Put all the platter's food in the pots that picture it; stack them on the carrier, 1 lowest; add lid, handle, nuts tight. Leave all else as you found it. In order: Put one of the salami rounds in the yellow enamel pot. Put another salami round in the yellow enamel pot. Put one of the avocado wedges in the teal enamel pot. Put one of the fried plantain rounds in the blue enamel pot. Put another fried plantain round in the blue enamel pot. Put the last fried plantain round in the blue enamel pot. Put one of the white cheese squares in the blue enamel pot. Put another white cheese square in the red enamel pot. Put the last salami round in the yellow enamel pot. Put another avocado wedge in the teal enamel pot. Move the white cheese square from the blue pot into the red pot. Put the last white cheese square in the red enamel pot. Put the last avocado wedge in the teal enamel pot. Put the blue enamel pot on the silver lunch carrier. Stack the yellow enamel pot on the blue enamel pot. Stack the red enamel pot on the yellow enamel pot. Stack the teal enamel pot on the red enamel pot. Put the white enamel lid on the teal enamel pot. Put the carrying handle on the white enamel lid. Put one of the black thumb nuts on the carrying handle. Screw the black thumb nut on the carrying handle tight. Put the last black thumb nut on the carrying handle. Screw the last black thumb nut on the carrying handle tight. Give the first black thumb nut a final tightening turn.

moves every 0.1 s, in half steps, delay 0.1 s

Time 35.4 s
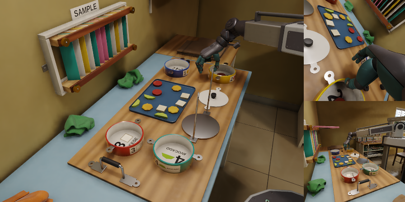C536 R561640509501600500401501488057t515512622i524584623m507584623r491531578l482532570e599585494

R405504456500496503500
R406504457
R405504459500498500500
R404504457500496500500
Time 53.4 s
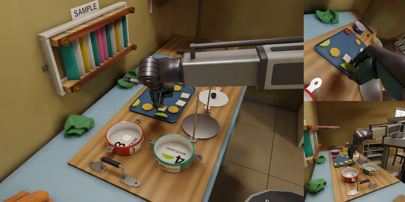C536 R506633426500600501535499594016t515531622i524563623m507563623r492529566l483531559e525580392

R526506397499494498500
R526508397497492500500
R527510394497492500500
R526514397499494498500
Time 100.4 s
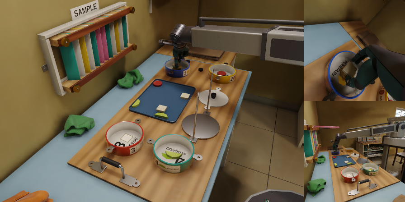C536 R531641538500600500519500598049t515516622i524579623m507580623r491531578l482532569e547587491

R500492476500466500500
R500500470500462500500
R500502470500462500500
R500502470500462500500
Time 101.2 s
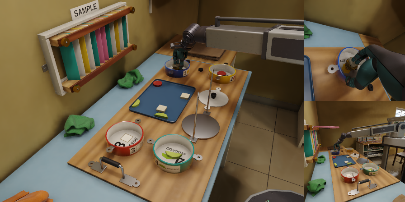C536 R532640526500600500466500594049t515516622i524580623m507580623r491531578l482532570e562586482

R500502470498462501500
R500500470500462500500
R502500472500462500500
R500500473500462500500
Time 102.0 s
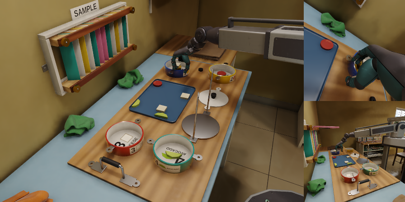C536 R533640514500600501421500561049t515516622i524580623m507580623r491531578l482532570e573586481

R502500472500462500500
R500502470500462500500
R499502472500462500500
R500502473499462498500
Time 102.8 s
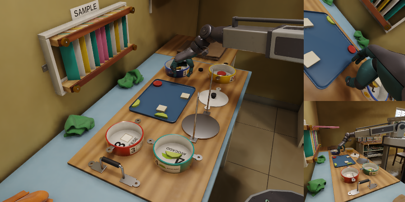C536 R534641502500600500400500509049t515516622i524580623m507580623r491531578l482532570e577587483

R500500473499462498500
R500500470500462500500
R502502472500462500500
R502502472497462500500
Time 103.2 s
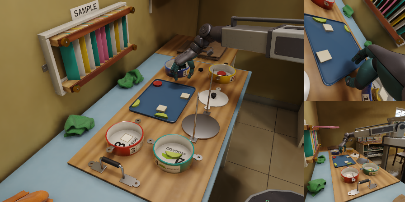C536 R534641496500600501402500480049t515516622i524580623m507580623r491531578l482532570e575587485

R499502472497462500500
R499502472499464498500
R499500472500464500500
R499500472500462500500
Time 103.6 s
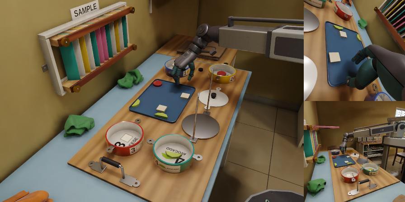C536 R535641489500600500412500453049t515516622i524580623m507580623r491531578l482532570e572587486

R500502470499462498500
R502502472499462498500
R500500473499462498500
R500500473500462500500
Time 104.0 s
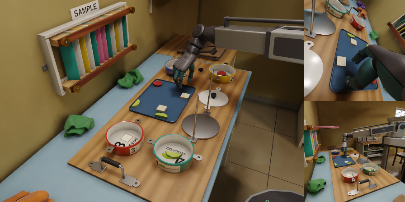C536 R535642483500600500429500430049t515516622i524580623m507580623r491531578l482532570e567587486

R499502472500462500500
R500502470499462498500
R500502473499464498500
R500500476500470500500
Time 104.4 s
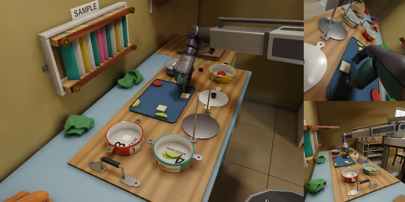C536 R536642477500600500451500413049t515516622i524580623m507580623r491531578l482532570e561588484

R498500480500476500500
R499500490499486498500
hold
hold
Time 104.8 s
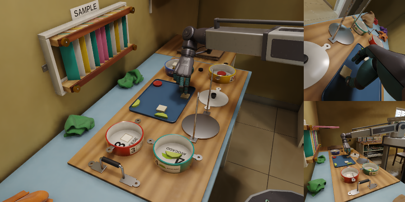C536 R536642474500600500465500406049t515516622i524580623m507580623r491531578l482532570e559588483

hold
hold
R497520500
R497538500
R497538500
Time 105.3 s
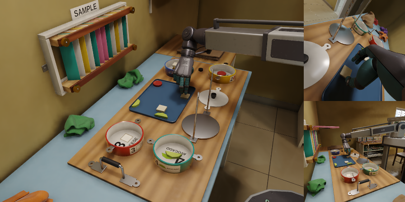C536 R536645474500600500465500406049t515516622i524580623m507580623r491531578l482532570e558591483

R497528500
R499522498
R499520498
R499512498
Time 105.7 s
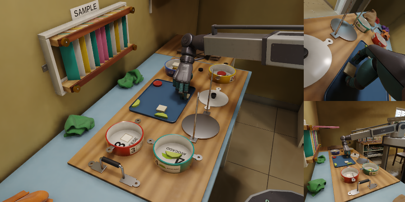C536 R536650474500600500465500406049t515516622i524580623m507580623r491531578l482532570e558595484

hold
Rt500501500i500498500m500498500
Rt500504500i500494500m500495500
Ri500495500m500494500
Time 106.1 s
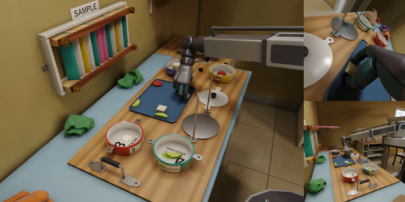C536 R536652474500600500465500406046t515517622i524577623m507578623r491531578l482532570e558596483

Ri500495500m500494500
Rt500502500i500495500m500494500
Rm500494500
Rt500504500i500496500m500494500
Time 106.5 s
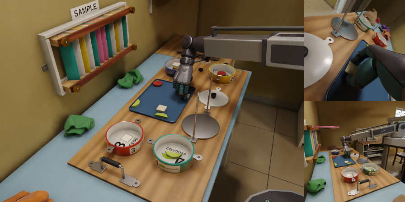C536 R536652474500600500465500406036t515519622i524571623m507570623r491531578l482532570e558596483

Ri500495500m500494500
Rt500499500m500499500
R498502501t500504499i500499500m499497499
Rt500510498i499498499m499496498r500499496l501500497
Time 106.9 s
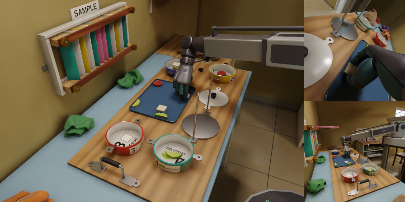C536 R536652474500600500465500406034t515519622i524568623m507568623r491531578l482532570e558596484

Rl502499496
Rt501510498i499497499m500495498r500499496
Ri500496500r500499496l502499496
Rr500499496l501499496
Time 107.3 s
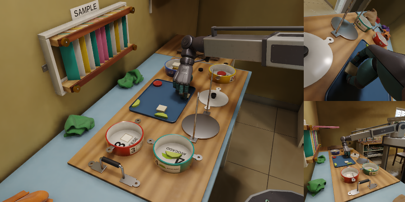C536 R536652474500600500465500406032t515521622i523569623m506568623r492530574l483531565e558596484

Rm500495499r500499496l501499496
Rt500508499r500499496l501500497
R499496498r500499496
R495474494
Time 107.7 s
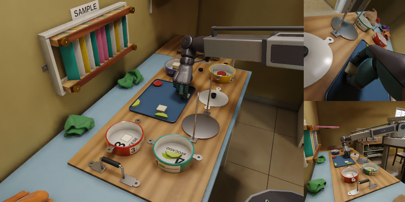C536 R536651474500600500465500406032t515521622i524568623m506568623r492529570l484530561e558596484

R485450486r500500497l500501499
R465444464
R447448440
R437454428r500500497
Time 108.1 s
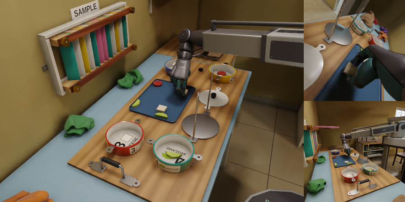C536 R529641467500600500465500406032t515521622i524568623m506568623r492529568l483531559e553587477

R435460429500502500500
R446472438500514500500
R455482449500528500500
R462490456498534501500
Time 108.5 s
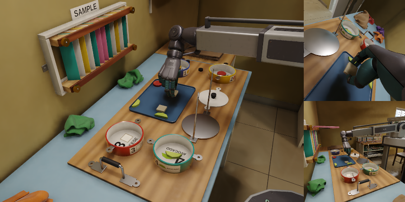C536 R517634453501600500455501411032t515521622i524568623m506568623r492529567l483531559e545581464

R463496461500536503500
R464498459500538503500
R466500461500538500500
R464500459500538500500
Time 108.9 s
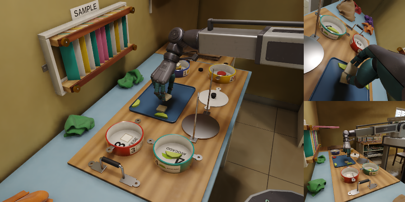C536 R510633444501600500433500426032t515521622i524568623m506568623r492529567l483531559e545580453

R463500461501538502500
R464500459501538502500
R464502459501538502500
R464502459498536501500
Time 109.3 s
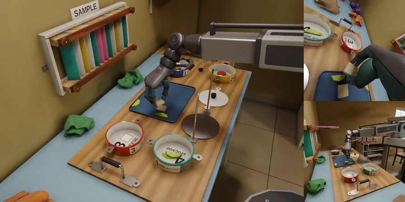C536 R502633436501600500414501448032t515521622i524568623m506568623r492529567l483531559e545580441

R464500459498536501500
R463502461501538502500
R463502461501538502500
R464502459500536500500
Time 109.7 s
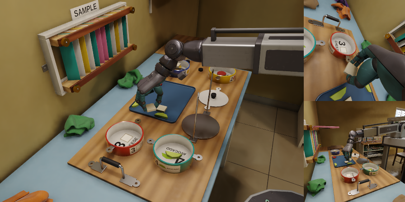C536 R494634427500600500403500474032t515521622i524568623m506568623r492529567l483531559e542580428

R464504459500536500500
R467504462501538502500
R471504467501538502500
R474504470500536500500
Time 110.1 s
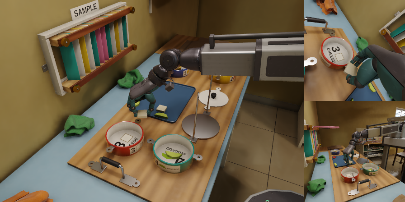C536 R487634419500600500400500502032t515521622i524568623m506568623r492529567l483531559e538581414

R472504471500536500500
R472504471500538500500
R474506470500538500500
R474506470500538500500
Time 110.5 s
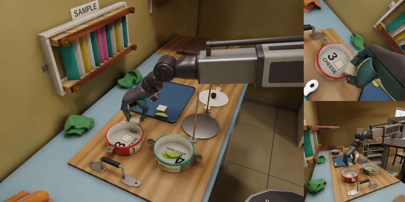C536 R481635412500600500404500529032t515521622i524568623m506568623r492529567l483531559e533582403

R474506470500538500500
R472506471500538500500
R473506473501536502500
R477504477501530502500
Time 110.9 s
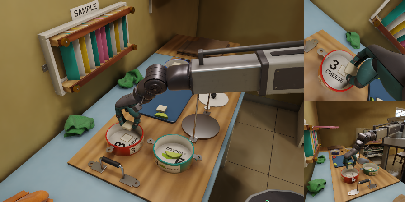C536 R476637406500600500416500554032t515521622i524568623m506568623r492529567l483531559e525583391

R484504482500524500500
R491502489500514500500
hold
hold
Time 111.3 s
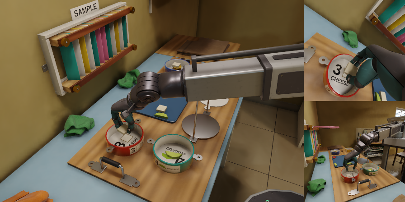C536 R473637403500600500423499564032t515521622i524568623m506568623r492529567l483531559e522583386

R500500503
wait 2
R500500503
R501500504
hold
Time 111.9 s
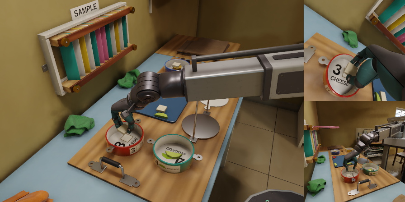C536 R474637404500600500423500563032t515521622i524568623m506568623r492529567l483531559e522583387

hold
hold
R498526501
R497550503
R497556503
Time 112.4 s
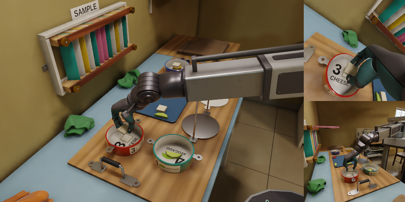C536 R474641404500600500423500563032t515521622i524568623m506568623r492529567l483531559e522588387

R498550501
R498538501
R500528500t500506499m500497499
R500514500t500502500i500499500m500499500r500500499l501500500
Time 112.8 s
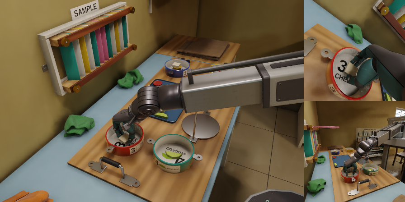C536 R473651404500600500423500563032t515521622i524568623m506568623r492529567l483531559e521595387

Rt500499500i500501500m500501500r500500501l500500501
Rr499500500l500500501
Rt500499500i500501500m500501500r500500499l500500501
Ri500501500m500501500r500500499l501500500
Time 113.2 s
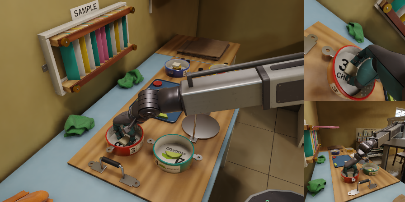C536 R473652404500600500423500563036t515519622i524570623m507570623r492529567l483531559e521596387

Rt500497500i500503500m500503500
Rt500496500i500504500m500503500
Rt500498500i500504500m500504500r500500502l500500502
Rt500501500i500503500m500504500r499502505l499501504
Rt500503500r499501506l499501505
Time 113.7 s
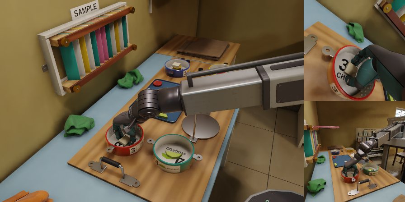C536 R473652404500600500423500563043t515516622i524574623m507574624r492529568l483531560e521596387

Rt500503500r499502505l500501505
Rr500501506l500501508
Rt500502500r500501503l500500506
Rr500500502l500500504
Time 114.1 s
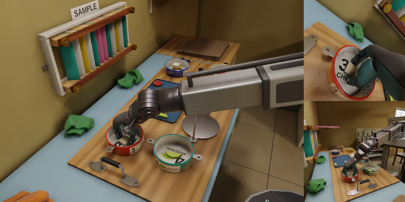C536 R473652404500600500423500563041t515519622i524575623m507576624r491531577l482532569e521596387

R498496501r500500501
R498472501
R501446507t500499500
R509438532499498498500t500496500i500504500m500503500l500501501
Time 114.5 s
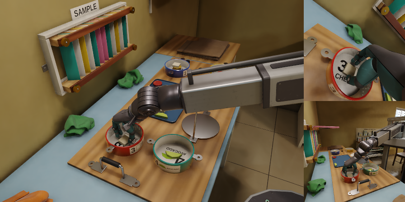C536 R473646404500600501423499563040t515520622i524575623m507576624r491531578l482532570e522591387

R518446559t500494500i500506500m500505500
R526462581500496500500
R529478594500494500500
R531488598
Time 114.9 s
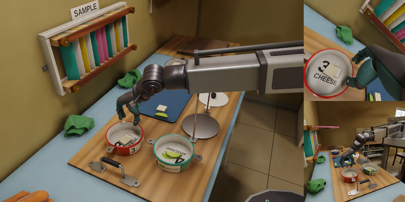C536 R479637420500600500421500561051t515515622i524581623m507581624r491531578l482533570e527583401

R529492600500496500500
R531496598500494500500
R531498598500494500500
R532500600500496500500
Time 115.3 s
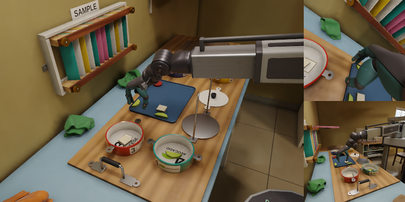C536 R485636441500600499418500558051t515514622i524581623m507581624r491531578l482533570e533582420

R532500600500496500500
R531502598503496500500
R531502598503496500500
R531506598500494500500
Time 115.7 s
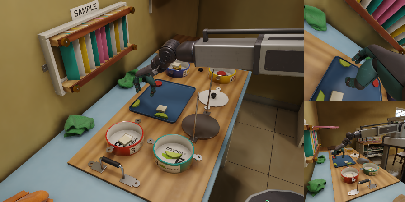C536 R492636463500600500416500555051t515514622i524581623m507581624r491531578l482533570e539582439

R531508598500494500500
R531512598500496500500
R529514597502496499500
R529518594502496499500
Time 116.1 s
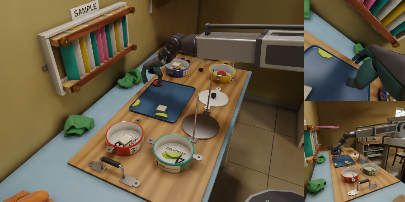C536 R499638485500600500414500551051t515514622i524581623m507581624r491531578l482533570e544584459

R530520591500496500500
R523518578500496500500
R518514559
R509508532
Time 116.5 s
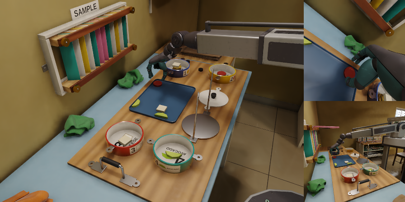C536 R504642501500600499413500549051t515514622i524581623m507581624r491531578l482533570e548588475

hold
hold
R499500498500498500500
hold
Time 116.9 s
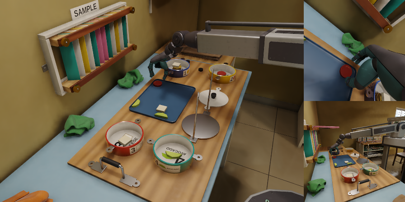C536 R505642503500600500413500549051t515514622i524581623m507581624r491531578l482533570e549588476

hold
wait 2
R497498497
hold
hold
